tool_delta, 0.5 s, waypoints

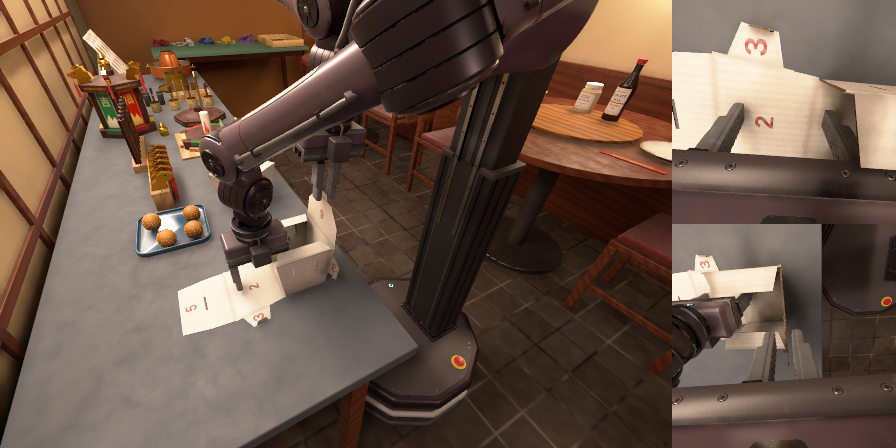R -16 293 472, -10 99 -5, 88 11 45, 16. L -143 464 420, -3 100 6, 89 0 46, 80. Base. Camera 1237, 1 61 79, 100 -2 0

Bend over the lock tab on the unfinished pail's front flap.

R501499501500500500484 L500500506500500499500 B500500500
